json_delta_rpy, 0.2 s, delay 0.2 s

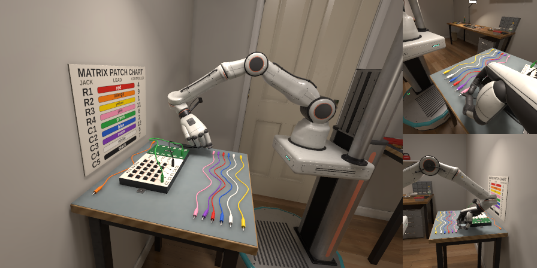R 545 -8 28, -47 -18 -87, -35 94 0, 0, tips 24 51 154, 27 76 156, 9 64 89, -14 61 80, -31 60 72. Base. Camera 587 861 413, 0 -94 -34, -100 -3 9

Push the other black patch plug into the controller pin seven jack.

{"arm": {"position": {"x": 4.1, "y": 1.0, "z": 4.8}, "rotation": {"roll": 1.1, "pitch": -1.7, "yaw": -0.5}}}
